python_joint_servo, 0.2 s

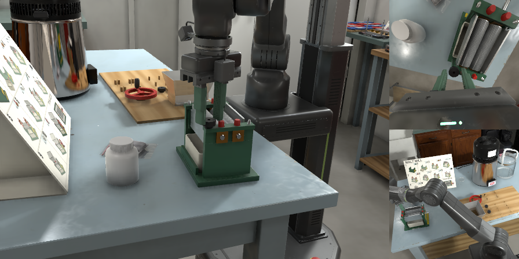R joints -55 53 42 0 85 127, 497 512 974, 0 0 -100, -95 -31 0, 34. Torso joints 398. Base. Camera 823 1241 1256, -35 -86 -36, -93 37 3
arm.servo_j([-0.960, 0.923, 0.728, 0.001, 1.487, 2.212])
arm.gripper.move(0.034)
torso.move(0.398)
base.move(0.000, 0.000, 0.000)

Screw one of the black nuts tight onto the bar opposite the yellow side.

arm.servo_j([-0.960, 0.924, 0.727, 0.002, 1.489, 1.688])
